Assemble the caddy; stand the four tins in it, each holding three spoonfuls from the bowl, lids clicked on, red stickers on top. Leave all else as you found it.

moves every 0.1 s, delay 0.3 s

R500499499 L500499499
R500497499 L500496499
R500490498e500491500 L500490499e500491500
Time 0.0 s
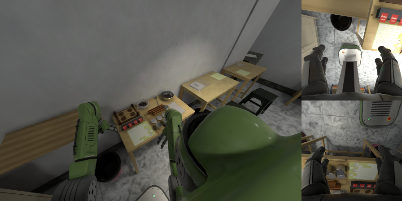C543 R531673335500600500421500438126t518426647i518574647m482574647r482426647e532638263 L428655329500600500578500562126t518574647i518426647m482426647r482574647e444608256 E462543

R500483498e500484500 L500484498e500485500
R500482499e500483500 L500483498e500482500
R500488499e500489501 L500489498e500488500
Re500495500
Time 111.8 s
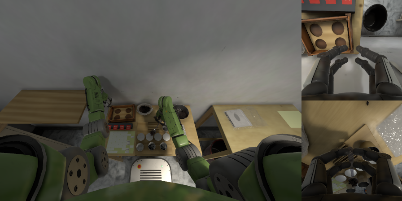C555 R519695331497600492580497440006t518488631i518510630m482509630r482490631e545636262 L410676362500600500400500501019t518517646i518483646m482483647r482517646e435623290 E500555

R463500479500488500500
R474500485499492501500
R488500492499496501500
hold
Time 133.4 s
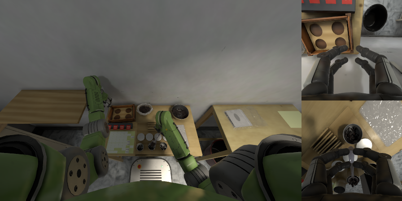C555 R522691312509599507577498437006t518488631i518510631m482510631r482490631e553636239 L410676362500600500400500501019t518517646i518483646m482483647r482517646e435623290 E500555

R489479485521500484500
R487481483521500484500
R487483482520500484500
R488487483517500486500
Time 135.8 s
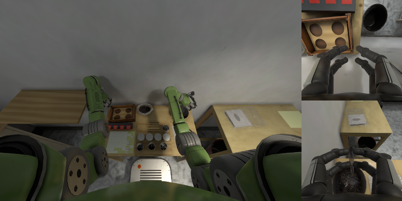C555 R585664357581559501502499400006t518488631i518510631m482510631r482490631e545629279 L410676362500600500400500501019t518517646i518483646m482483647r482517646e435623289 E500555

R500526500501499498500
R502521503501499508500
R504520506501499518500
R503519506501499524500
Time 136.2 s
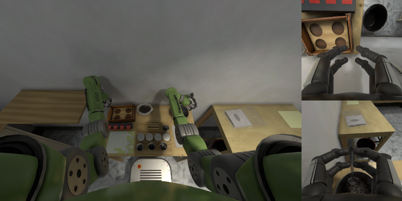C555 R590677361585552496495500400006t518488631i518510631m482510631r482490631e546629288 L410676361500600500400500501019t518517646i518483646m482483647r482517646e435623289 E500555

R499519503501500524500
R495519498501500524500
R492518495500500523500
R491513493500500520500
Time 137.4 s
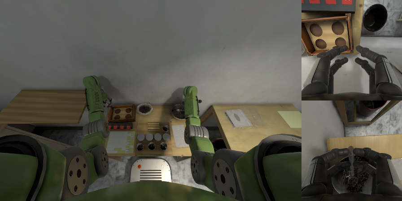C555 R585696360521598497497498400007t518488631i518510631m482510631r482490631e558629286 L410676362500600500400500501019t518517646i518483646m482483647r482517646e435623289 E500555

R504489498500499512500
R496491496500496507500
R486497492500493502500
R475500489500488500500
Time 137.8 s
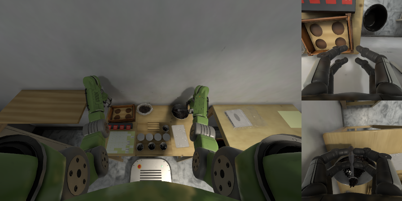C555 R586695359492600498498497400006t518488631i518510631m482510631r482490631e566626288 L410676362500600500400500501019t518517646i518483646m482483647r482517646e435623289 E500555

R468500486500485500500
R463500484500483500500
R461501483500482499500
R460501483500482500500
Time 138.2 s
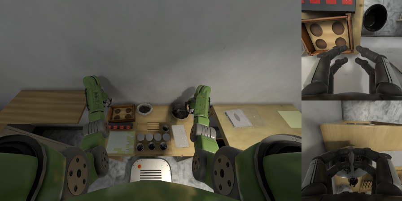C555 R578693356489599496511498401006t518488631i518510631m482510631r482490631e562629283 L410676362500600500400500501019t518517646i518483646m482483647r482517646e435623289 E500555

R458501483500482500500
R457500482500482500500
R456500481500482500500
R454501481500482500500
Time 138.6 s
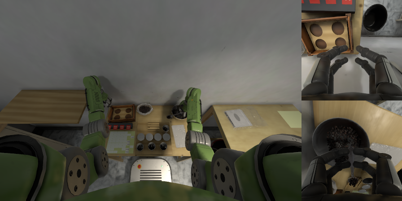C555 R562694349491599494536498407006t518488631i518510631m482510631r482490631e555631275 L410676362500600500400500501019t518517646i518483646m482483647r482517646e435623289 E500555

R453501480500482501500
R452500479500482501500
R452500478500482500500
R451501477500482500500
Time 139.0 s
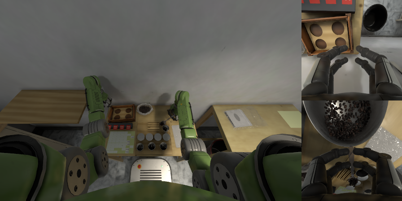C555 R545694343494600493557498418006t518488631i518510631m482510631r482490631e550633270 L410676362500600500400500501019t518517646i518483646m482483647r482517646e435623289 E500555

R449501476500482501500
R448500475500482501500
R449500474500483500500
R450501473500483500500
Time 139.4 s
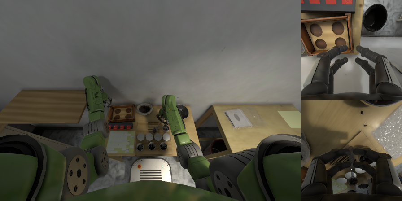C555 R524694334497600492577497436006t518488631i518510631m482510631r482490631e546634264 L410676362500600500400500501019t518517646i518483646m482483647r482517646e435623289 E500555

R453501475500484501500
R462500480500487501500
R474499485499491501500
R487499492
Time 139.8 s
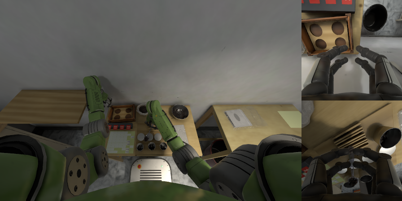C555 R502695323500600492591497459006t518488631i518510631m482510631r482490631e541634261 L410676362500600500400500501019t518517646i518483646m482483647r482517646e435623290 E500555

hold
R501500499500500501500
hold
hold
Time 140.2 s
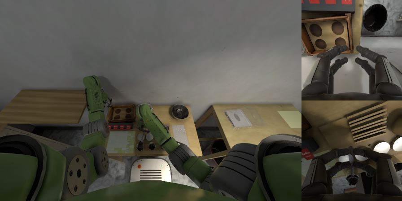C555 R490695316501600491596497472006t518488631i518510631m482510631r482490631e537634261 L410676362500600500400500501019t518517646i518483646m482483647r482517646e436623290 E500555

hold
R500494498508500498500
R500488496515500496500
R499483493521500494500
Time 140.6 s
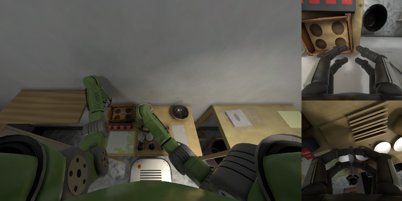C555 R490695316500600491596497472006t518488631i518510631m482510631r482490631e537634261 L410676362500600500400500501019t518517646i518483646m482483647r482517646e435623290 E500555

R499481490524500493500
R498480487526500493500
R497479486526500493500
R496479484526500493500
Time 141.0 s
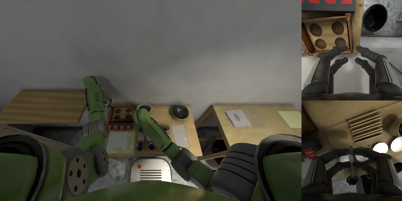C555 R490691316505599510596498471006t518488631i518510631m482510631r482490631e541635254 L410676362500600500400500501019t518517646i518483646m482483647r482517646e436623289 E500555

R496480482526500493500
R495482479526500493500
R495483478525501493500
R496487479522501494500
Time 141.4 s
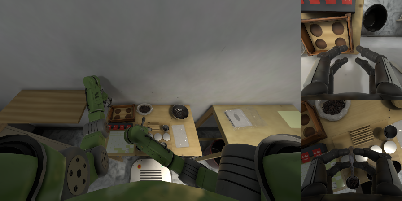C555 R489682311515588546596499471006t518488631i518510631m482510631r482490631e547636246 L410676362500600500400500501019t518517646i518483646m482483647r482517646e435623290 E500555

R496489484517500495500
R499486494507500497500
R505480506499501500500
R520479518496506501500
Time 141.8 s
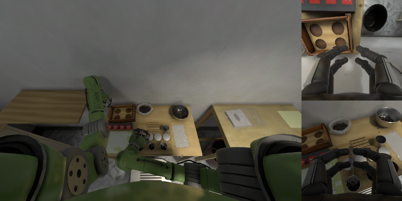C555 R487674303522564573595501470006t518488631i518510631m482510631r482490631e549636244 L410676362500600500400500501019t518517646i518483646m482483647r482517646e435623290 E500555

R536482526496512501500
R554489532498518500500
R566496537500522499500
R572499538501525499500
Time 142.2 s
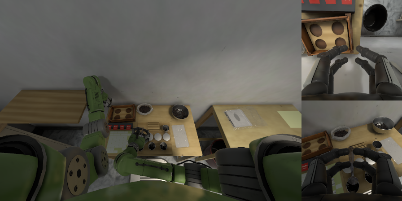C555 R490666306525561575595501467006t518488631i518510631m482510631r482490631e550634244 L410676362500600500400500501019t518517646i518483646m482483647r482517646e436623290 E500555

R572499538501526499500
R571499537501526499500
R570499536501526498500
R570499535501526498500
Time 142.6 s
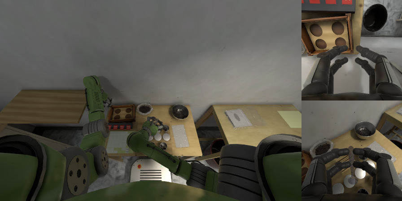C555 R519664323549563561578500437006t518488631i518510631m482510631r482490631e552633242 L410676362500600500400500501019t518517646i518483646m482483647r482517646e435623290 E500555

R568499534501525498500
R567499534501525499500
R566500534501525499500
R564499533501525499500
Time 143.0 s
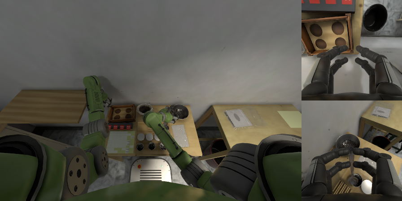C555 R546664336567562541553500415006t518488631i518510631m482510631r482490631e548634247 L410676362500600500400500501019t518517646i518483646m482483647r482517646e435623290 E500555

R560500531501524498500
R550506526502520497500
R538515519502514496500
R523527510501508495500
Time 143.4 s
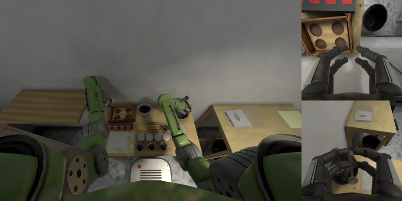C555 R574663349578561515519499402006t518488631i518510631m482510631r482490631e545632266 L410676362500600500400500501019t518517646i518483646m482483647r482517646e435623290 E500555

R511535503501503494500
R504533499501500494500
R501526498
R502521499500499508500
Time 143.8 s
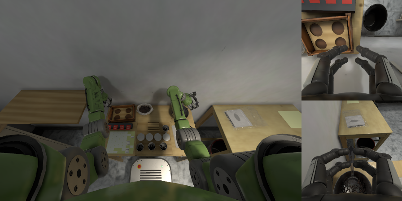C555 R590670357583556497496500400006t518488631i518510631m482510631r482490631e546629282 L410676361500600500400500501019t518517646i518483646m482483647r482517646e435623289 E500555

R503520499500499519500
R501520499501499525500
R497521498501500527500
R492520499501500526500
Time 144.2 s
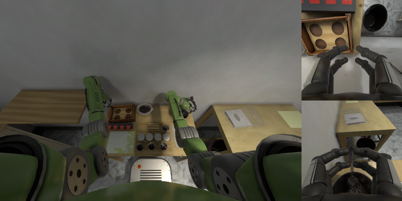C555 R592682357583555496495500400006t518488631i518510631m482510631r482490631e547631284 L410676362500600500400500501019t518517646i518483646m482483647r482517646e436623289 E500555

R489518500500500524500
R490513500500500521500
R493508499501500519500
R496504499501500517500
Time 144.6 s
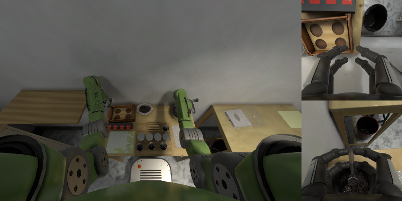C555 R589691358558582497496499400007t518488631i518511631m482510631r482490631e551632283 L410676362500600500400500501019t518517646i518483646m482483647r482517646e435623289 E500555

R498501498500500516500
R499499499500500517500
R501499499500500518500
R504498499501500519500
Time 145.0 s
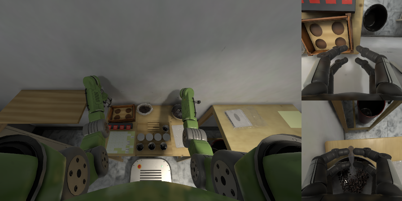C555 R585696358532595497496498400007t518488631i518510631m482510631r482490631e555631282 L410676362500600500400500501019t518517646i518483646m482483647r482517646e435623289 E500555

R506497499501500520500
R506493499500500517500
R505489499500499513500
R500492496500496507500
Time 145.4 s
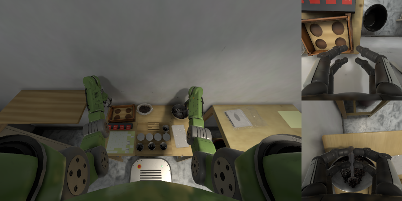C555 R585696358507600497497498400006t518488631i518510631m482510631r482490631e561630284 L410676362500600500400500501019t518517646i518483646m482483647r482517646e435623289 E500555

R493497492500491502500
R486500487500486500500
R481500484501481499500
R477500482501478499500
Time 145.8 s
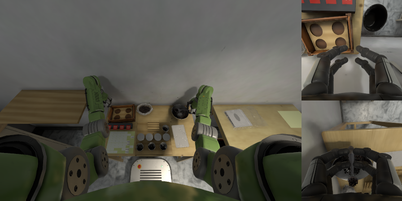C555 R585693357488599497500497400006t518488631i518510631m482510631r482490631e566627286 L409676362500600500400500501019t518517646i518483646m482483647r482517646e435623289 E500555

R475500480500477499500
R473501479500477500500
R471501479500477500500
R468501478500477500500
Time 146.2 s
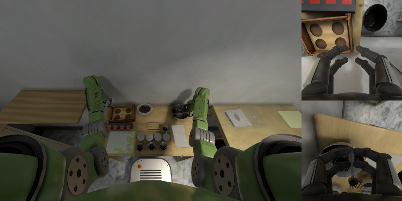C555 R578693351490599496526498403006t518488631i518510631m482510631r482490631e562630280 L410676362500600500400500501019t518517646i518483646m482483647r482517646e435623289 E500555

R466501476500477500500
R464501474500477500500
R463501473500477500500
R461501471500477500500
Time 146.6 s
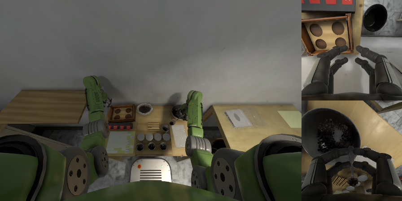C555 R566694342493600493557498418006t518488631i518510631m482510631r482490631e556632271 L410676362500600500400500501019t518517646i518483646m482483647r482517646e435623289 E500555

R461501470500477500500
R462501469499478500500
R464501471499480500500
R472501476500485501500
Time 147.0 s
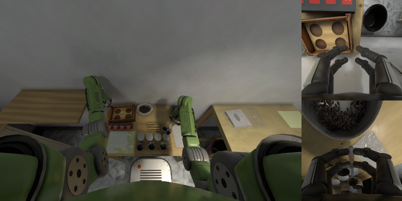C555 R548694330497600492584498445006t518488631i518510631m482510631r482490631e550633256 L410676362500600500400500501019t518517646i518483646m482483647r482517646e435623290 E500555

R481500483500490501500
R491500491500495501500
hold
hold
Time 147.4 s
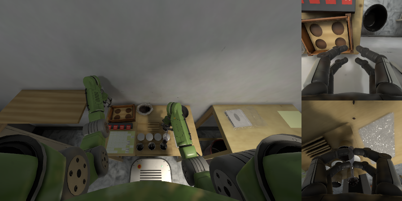C555 R535695319500600492595497469006t518488631i518510631m482510631r482490631e550633248 L410676362500600500400500501019t518517646i518483646m482483647r482517646e435623290 E500555

hold
hold
R500494498507500498500
R499489496515499496500
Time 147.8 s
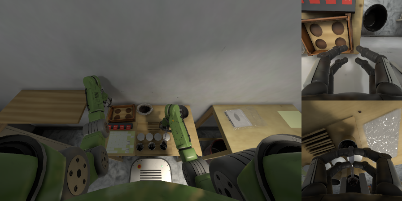C555 R533695318500600491596498471006t518488631i518510631m482510631r482490631e550634247 L410676362500600500400500501019t518517646i518483646m482483647r482517646e435623290 E500555

R498485492521499494500
R498482490524500493500
R498479488526500493500
R497479486526500493500
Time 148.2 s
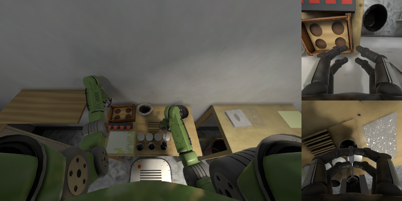C555 R533693317503600502596498472006t518488631i518510631m482510631r482490631e551634241 L410676362500600500400500501019t518517646i518483646m482483647r482517646e435623289 E500555

R496479484526500493500
R496480482526500493500
R495482479526500493500
R495484478525500493500
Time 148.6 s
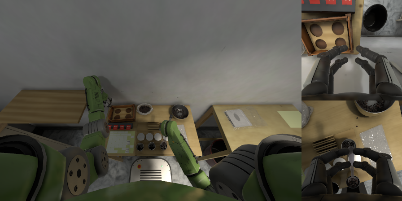C555 R532684314513592537596498471006t518488631i518510631m482510631r482490631e562633224 L410676362500600500400500501019t518517646i518483646m482483647r482517646e435623290 E500555

R495487480522500494500
R496489485518500495500
R498486495509500498500
R502481505500501500500
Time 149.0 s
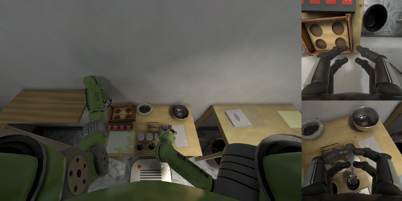C555 R530676307521571567596499471006t518488631i518510631m482510631r482490631e583629225 L410676362500600500400500501019t518517646i518483646m482483647r482517646e435623290 E500555

R513479516496507500500
R525481526496513500500
R537488535498520500500
R546495540500526500500
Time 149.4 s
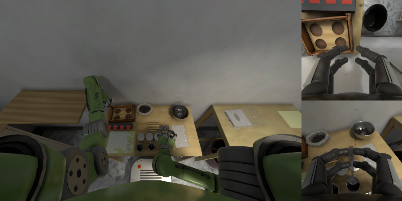C555 R529669304523560577596501471006t518488631i518510631m482510631r482490631e587628231 L410676362500600500400500501019t518517646i518483646m482483647r482517646e435623290 E500555

R550499542501529499500
R550499542501530499500
R549499540501531499500
R548499539501531499500
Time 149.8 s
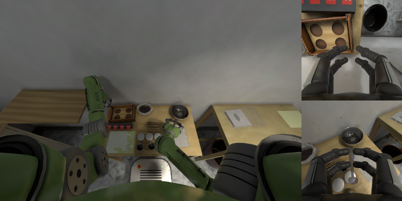C555 R544664319542563566584500446006t518488631i518510631m482510631r482490631e572631223 L410676362500600500400500501019t518517646i518483646m482483647r482517646e435623290 E500555

R546499538501530498500
R544499537501530499500
R541499536501530499500
R539500534501528499500
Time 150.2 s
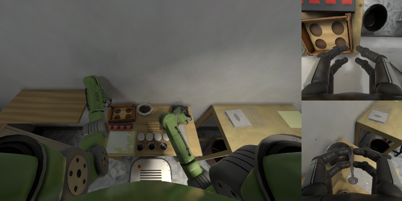C555 R566664335567562541553499415006t518488631i518510631m482510631r482490631e553636238 L410676362500600500400500501019t518517646i518483646m482483647r482517646e435623290 E500555

R531507528501523498500
R522517520501517496500
R512528509501509495500
R505534501501503494500
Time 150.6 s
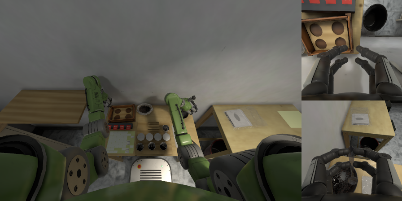C555 R586664351580560507509500400006t518488631i518510631m482510631r482490631e547632273 L410676362500600500400500501019t518517646i518483646m482483647r482517646e435623289 E500555

R501531498500500495500
R500524498
R502520495501500508500
R504519492501500518500
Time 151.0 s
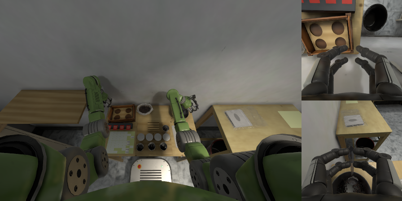C555 R590676354584553497496500400006t518488631i518510631m482510631r482490631e546633280 L410676362500600500400500501019t518517646i518483646m482483647r482517646e435623289 E500555

R502518492501500524500
R499519494500499525500
R494519499500499523500
R491517503500500521500
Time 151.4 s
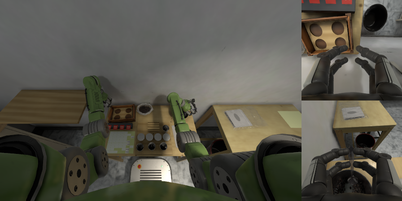C555 R591684353578562497496500400006t518488631i518511631m482510631r482490631e548634278 L410676362500600500400500501019t518517646i518483646m482483647r482517646e436623289 E500555

R491513506500500520500
R492509506500500519500
R495505504501500519500
R498503502501500519500
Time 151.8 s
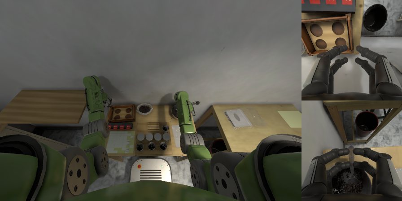C555 R587693353550587497497498400007t518488631i518511631m482510631r482490631e553634278 L410676362500600500400500501019t518517646i518483646m482483647r482517646e435623290 E500555

R500501502501500519500
R501499503500500519500
R503498502500500520500
R505496502501500520500
